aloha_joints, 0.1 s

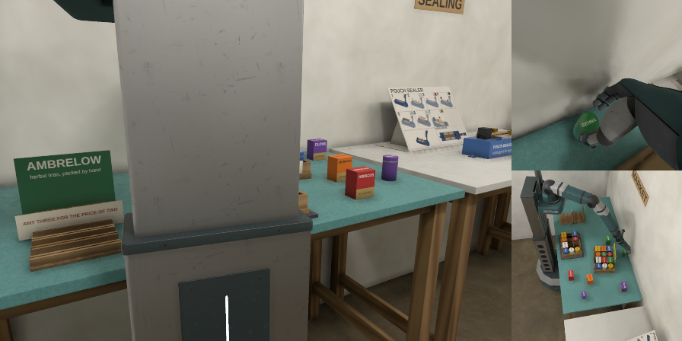R joints 20 86 61 0 30, 710 -203 108, 11 28 -95, 72 -68 -12, 56, tips 15 11 124, 21 82 125, 4 83 125. Torso joints 917. Base. Camera -623 97 322, 93 -28 -25, -29 -96 0
[0.346, 1.494, 1.057, 0.005, 0.518, 0.59, 0.015, 0.011, 0.124, 0.021, 0.082, 0.125, 0.004, 0.083, 0.125, 0.917, 0.000, 0.000, 0.000]

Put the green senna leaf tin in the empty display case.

[0.344, 1.557, 0.986, 0.020, 0.494, 0.59, 0.015, 0.011, 0.124, 0.021, 0.082, 0.125, 0.004, 0.083, 0.125, 0.917, 0.000, 0.000, 0.000]
